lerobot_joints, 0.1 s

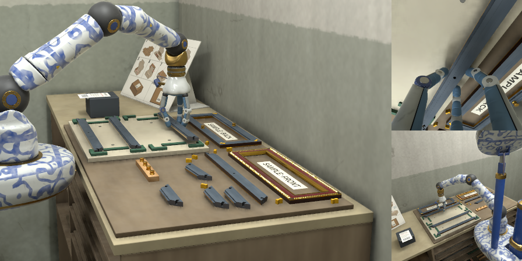R joints -8 50 28 69 -24 67 37, 590 234 59, 0 0 -100, 100 0 0, 40, tips 0 -28 153, 24 14 152, -25 14 152. Torso joints 517. Base. Camera 27 -1766 554, 29 92 -25, 95 -30 0
{"j1.pos": -8.5, "j2.pos": 50.3, "j3.pos": 28.4, "j4.pos": 68.5, "j5.pos": -23.8, "j6.pos": 66.8, "j7.pos": 37.5, "grip.pos": 28, "thumb_x.pos": 0.0, "thumb_y.pos": -27.6, "thumb_z.pos": 152.8, "index_x.pos": 24.3, "index_y.pos": 13.9, "index_z.pos": 152.1, "middle_x.pos": -24.6, "middle_y.pos": 14.0, "middle_z.pos": 151.7, "t1.pos": 517.3, "forward.pos": 0.0, "left.pos": 0.0, "turn_left.pos": 0.0}

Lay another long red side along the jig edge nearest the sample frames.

{"j1.pos": -8.0, "j2.pos": 50.8, "j3.pos": 28.6, "j4.pos": 68.8, "j5.pos": -23.4, "j6.pos": 66.1, "j7.pos": 37.1, "grip.pos": 18, "thumb_x.pos": 0.0, "thumb_y.pos": -18.0, "thumb_z.pos": 150.2, "index_x.pos": 22.4, "index_y.pos": 7.5, "index_z.pos": 151.0, "middle_x.pos": -22.7, "middle_y.pos": 7.6, "middle_z.pos": 150.5, "t1.pos": 517.3, "forward.pos": 0.1, "left.pos": 0.1, "turn_left.pos": 0.0}
